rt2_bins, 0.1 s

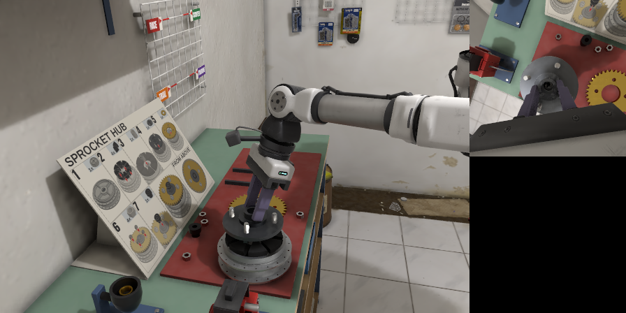R 570 368 136, 21 28 -94, 82 -58 0, 36. Base. Camera 193 902 558, 56 -71 -42, -80 -60 -5

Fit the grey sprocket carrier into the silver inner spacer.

0 128 128 124 128 128 128 202 128 128 128
